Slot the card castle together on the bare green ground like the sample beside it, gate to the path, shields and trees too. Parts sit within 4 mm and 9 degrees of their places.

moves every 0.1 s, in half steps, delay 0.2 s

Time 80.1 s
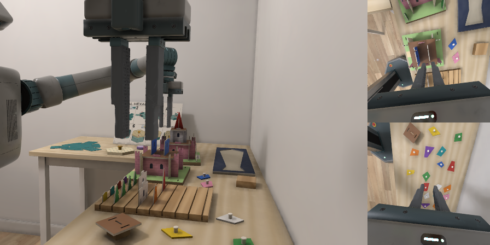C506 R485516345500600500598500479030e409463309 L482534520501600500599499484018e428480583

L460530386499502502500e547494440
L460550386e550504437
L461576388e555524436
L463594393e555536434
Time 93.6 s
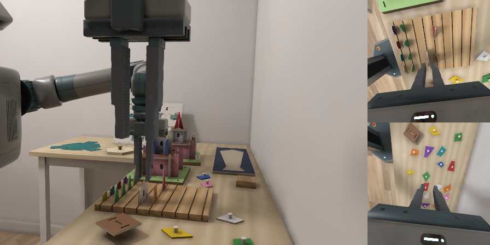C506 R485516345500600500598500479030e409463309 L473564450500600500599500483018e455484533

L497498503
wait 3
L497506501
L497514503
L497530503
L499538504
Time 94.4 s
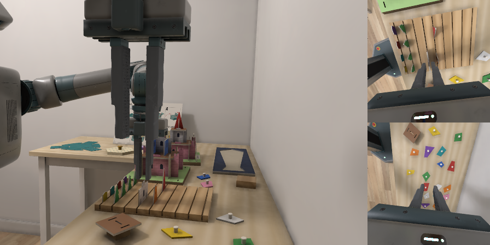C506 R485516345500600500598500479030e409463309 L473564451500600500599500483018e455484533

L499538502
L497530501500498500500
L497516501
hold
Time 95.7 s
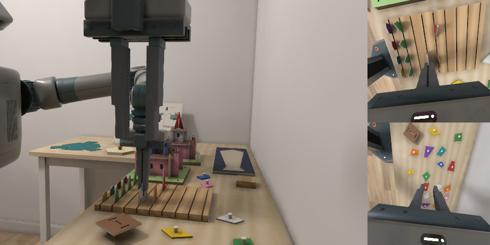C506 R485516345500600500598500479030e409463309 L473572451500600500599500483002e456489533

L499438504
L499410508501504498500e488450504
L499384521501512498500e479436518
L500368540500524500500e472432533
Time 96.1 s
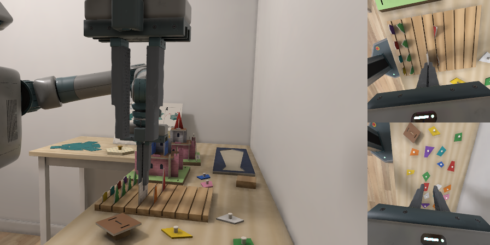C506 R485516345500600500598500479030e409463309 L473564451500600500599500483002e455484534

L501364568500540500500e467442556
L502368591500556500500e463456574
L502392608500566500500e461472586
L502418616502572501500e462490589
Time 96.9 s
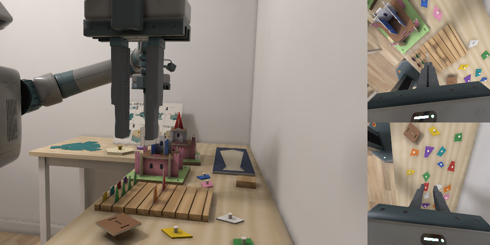C506 R485516345500600500598500479030e409463309 L474530480500600500570499428002e442473559

L502498621500574500500
L503500619500574500500
L505498620500574500500
L504500617502574501500e455530567
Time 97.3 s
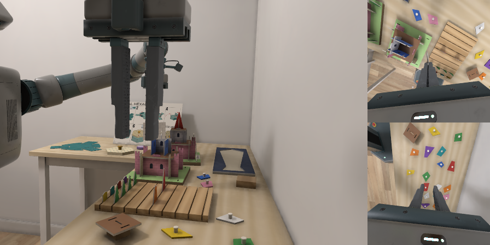C506 R485516345500600500598500479030e409463309 L476530500500600499532499405002e435479574

L504500604502566501500e458524556
L502504589503556499500e464520545
L501512561500538500500
L499518535500524500500
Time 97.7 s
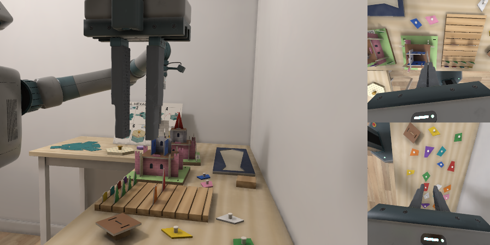C506 R485516345500600500598500479030e409463309 L477530519500600500493500400002e427484585

L499516516
hold
hold
hold
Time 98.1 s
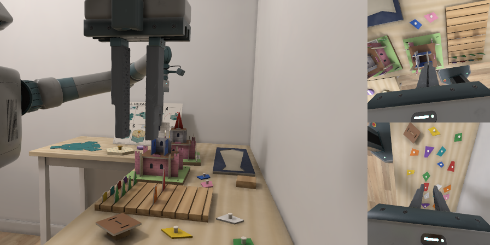C506 R485516345500600500598500479030e409463309 L477533523500600500483500402002e425486588

hold
L497500501
L497502501
L497508501
L497510501
L497512501
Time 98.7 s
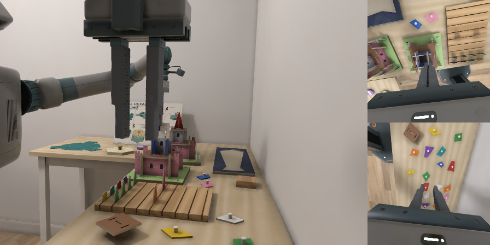C506 R485516345500600500598500479030e409463309 L477534523500600500483500402002e425487588

L497514501
L498514499
L498514499
L497512501
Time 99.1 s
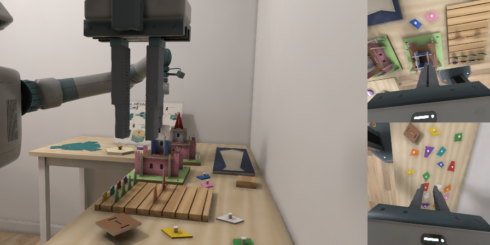C506 R485516345500600500598500479030e409463309 L477536523500600500483500402002e425488588

L497512501
L497512501
L497514501
L497514501
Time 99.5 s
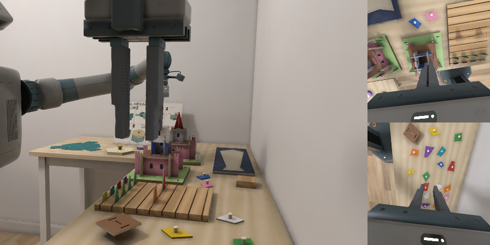C506 R485516345500600500598500479030e409463309 L477538523500600500483500402002e425489589

L497514501
L498512499
L498512499
L498512499
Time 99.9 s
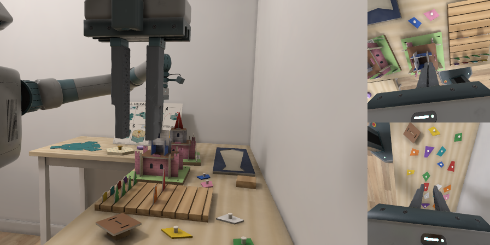C506 R485516345500600500598500479030e409463309 L477541523500600500483500402002e425491589

L497512501
L497512501
L497514501
L497514501
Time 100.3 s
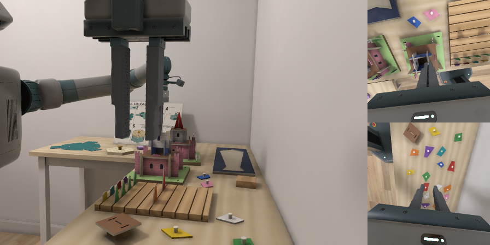C506 R485516345500600500598500479030e409463309 L477543523500600500483500402002e425492589

L497514501
L497512501
L498512499
L498512499e499504502
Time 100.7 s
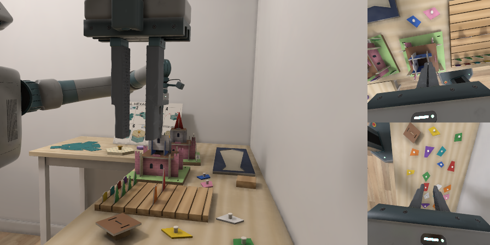C506 R485516345500600500598500479030e409463309 L477546523500600500483500402002e425494589

L498514499e500500500
L497512501e500500500
L497512501e503506499
L499510502
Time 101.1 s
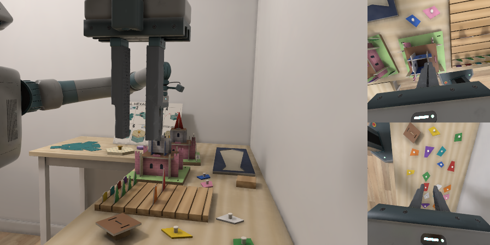C506 R485516345500600500598500479030e409463309 L477549523500600500483500402002e425494590

hold
hold
hold
L496500501500500500516
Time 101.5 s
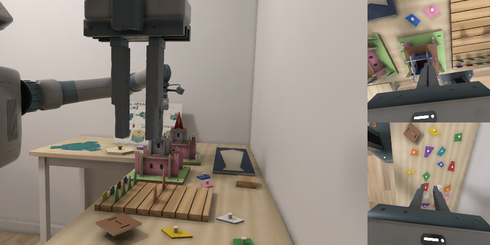C506 R485516345500600500598500479030e409463309 L477550523500600500483500402002e425495590

hold
hold
L498498499
hold
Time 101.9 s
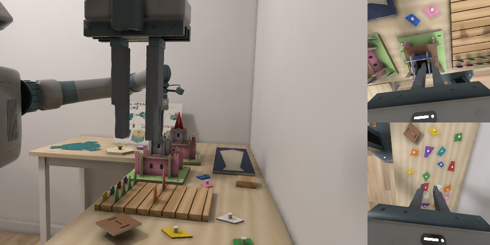C506 R485516345500600500598500479030e409463309 L477551523500600500483500402018e425495590

hold
hold
L499488502
L499476502
L497454501
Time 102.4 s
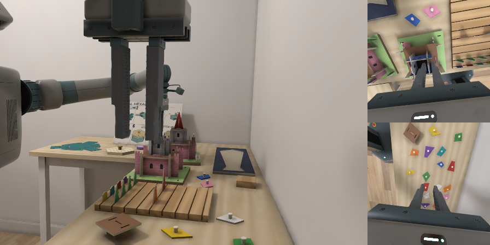C506 R485516345500600500598500479030e409463309 L477550523500600500483500402018e425495590

L496440499
L496438488501498498500
L496448473500494500500
L493464449500488500500
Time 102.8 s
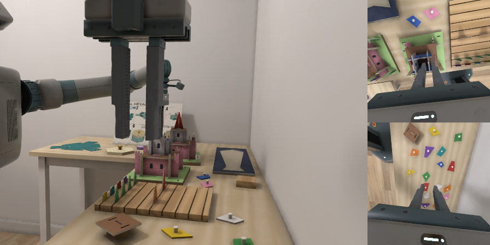C506 R485516345500600500598500479030e409463309 L477543523500600500483500401018e426491589

L490482427500482500500e535476457
L488494403500476500500e547476442
L484498387500472500540e552474431
L483498379500468500540
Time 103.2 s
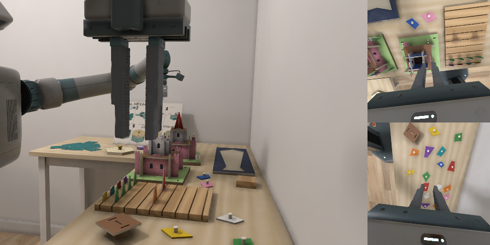C506 R485516345500600500598500479030e409463309 L476538514500600500490500400018e431486582

L484498377500468500540
L484498375498468499540
L484498377498470499527
L484498377498470499500e547478402
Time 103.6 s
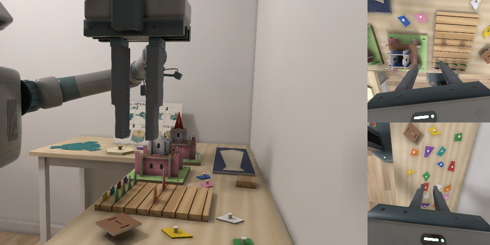C506 R485516345500600500598500479030e409463309 L474537493500600501509501400087e440482568

L484498377498468499500e544478397
L484498377500468500500e539476393
L486500377498468499500e536482392
L486500377498470499500e531482388
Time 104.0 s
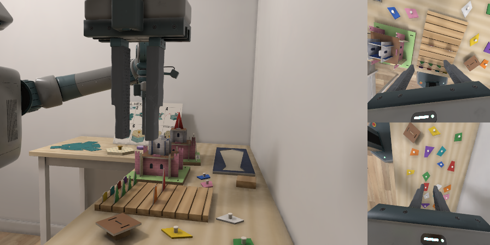C506 R485516345500600500598500479030e409463309 L471537472500600500527500404100e448478550

L486504377498470499500
L483518379498470499500
L483538379500468500500
L484566377498468499500e522526383
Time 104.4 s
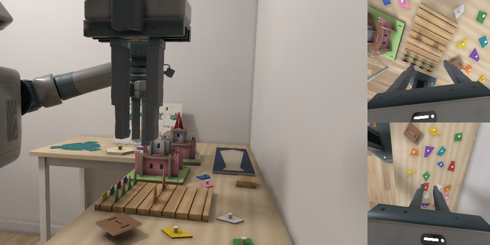C506 R485516345500600500598500479030e409463309 L469538450500600500544500410100e453476531

L486588377498468499500e520540380
L485606379499470497500e516550381
L485614386498472499500
L486610401499476497500
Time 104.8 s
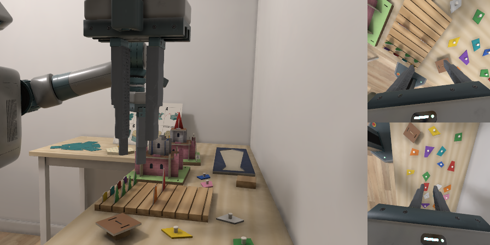C506 R485516345500600500598500479030e409463309 L466550429499600500561501420100e456481511

L488596422498480499500
L492570449498486499500
L497546472
L497524489
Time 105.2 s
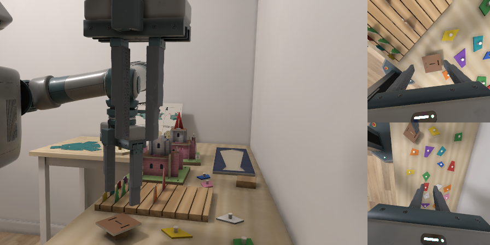C506 R485516345500600500598500479030e409463309 L464568412500600501571501430100e457491495

hold
hold
hold
hold
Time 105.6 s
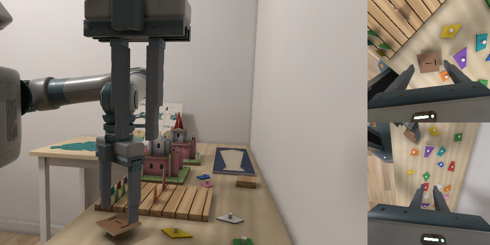C506 R485516345500600500598500479030e409463309 L464572410500600500573500431100e457493494

L497504501
L497512501
L495524503
L495532503e501516496
L497532501
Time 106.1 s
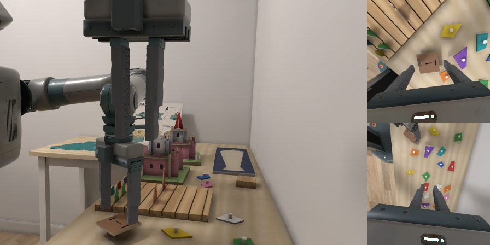C506 R485516345500600500598500479030e409463309 L464574410500600500573500431100e457495494

L499524502
L499514502
L497504501
hold
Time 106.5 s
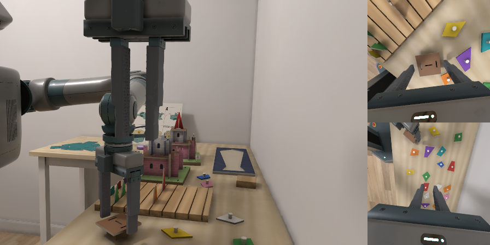C506 R485516345500600500598500479030e409463309 L464579410500600500573500431100e458497493

hold
L497498501501500498460
L497498501501500498460
L497498501500500500460
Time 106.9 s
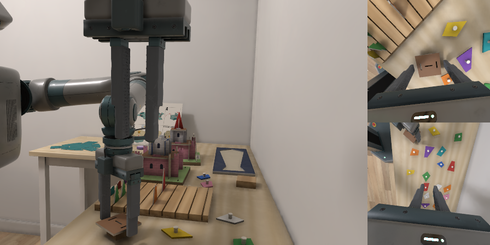C506 R485516345500600500598500479030e409463309 L464580410500600500573500431094e458497493

L499498502500500500490
L499498502500500500490
L499498502500500500490
hold
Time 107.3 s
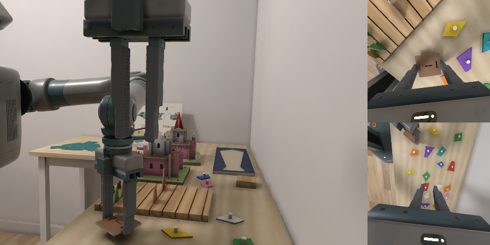C506 R485516345500600500598500479030e409463309 L464580410500600500573500431075e457497493

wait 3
L497488503
L497476503
L498454514498502499500
L499432527500506500500
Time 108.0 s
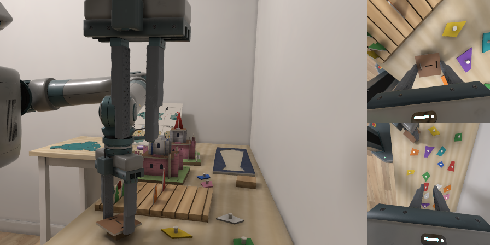C506 R485516345500600500598500479030e409463309 L464579410500600500573500431075e457496493

L504408552500512500500
L507390574500516500500e496436570
L509382595500522500500e493432592
L510380611500524500500e488436606
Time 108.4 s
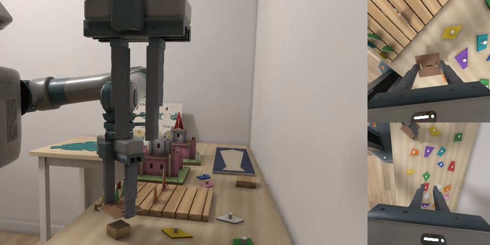C506 R485516345500600500598500479030e409463309 L464567415500600500570500428075e457488501

L511390619502528501500e485448611
L512406624502528501500e483460610
L510430623502528501500e481476609
L510454623502528501500e480492611
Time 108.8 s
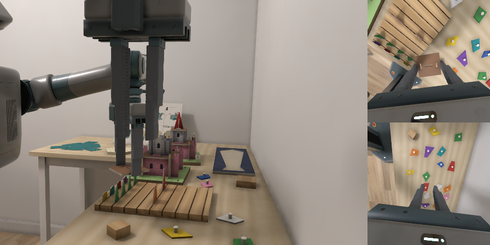C506 R485516345500600500598500479030e409463309 L466550431501600499560499420075e456480516

L510476623502528501500e479504609
L512488624502528501500e477514608
L512496624502528501500e474520605
L512498624500528500500e468522603
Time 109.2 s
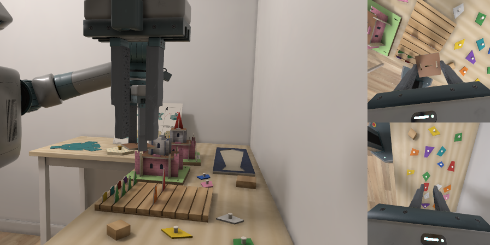C506 R485516345500600500598500479030e409463309 L469540454501600500544499410075e451477540

L512500624500528500500e465524600
L510500623500528500500e459520598
L510498623502528501500
L511498621502528501500
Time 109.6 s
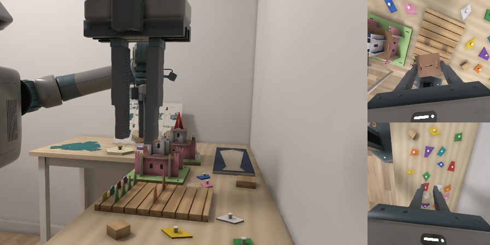C506 R485516345500600500598500479030e409463309 L472540475501600499528499404075e445481559

L513498622502528501500
L513500622500528500500
L512498624500528500500e447522577
L512498624500528500500e444520574
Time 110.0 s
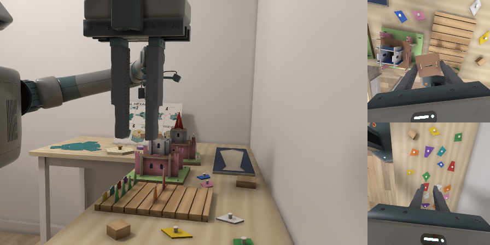C506 R485516345500600500598500479030e409463309 L474540496500600500512500401075e437485574

L511498621502528501500e447518565
L509500614502526501500e449520559
L509502595501522498500e457518547
L507506576501518498500e468514534
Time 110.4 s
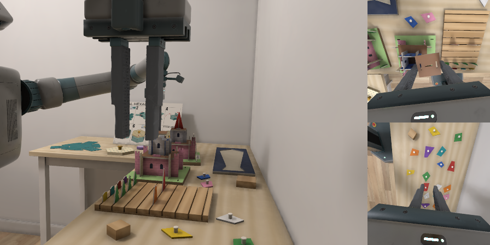C506 R485516345500600500598500479030e409463309 L476540517500600500495500400075e427488586

L503512549501512498500
L501516528
L500514513
hold
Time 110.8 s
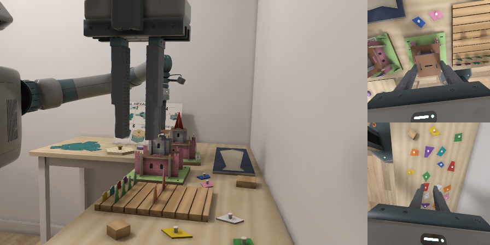C506 R485516345500600500598500479030e409463309 L478541529500600499485500401075e422491592

L497502501
hold
hold
hold
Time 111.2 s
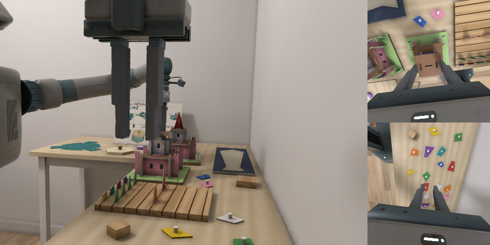C506 R485516345500600500598500479030e409463309 L478543530501600500484500401075e422491592

hold
L498498499
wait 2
L498500499
L498502499500502500500
L498504499
L497508501
L497512501
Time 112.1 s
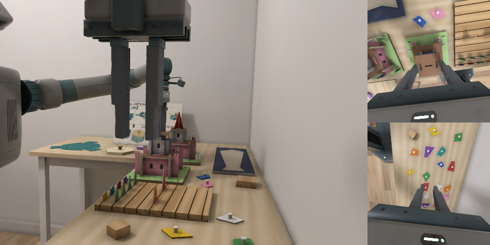C506 R485516345500600500598500479030e409463309 L478544529500600500484500401075e422491592

L496514501
L497512501
L498512499
L498512499
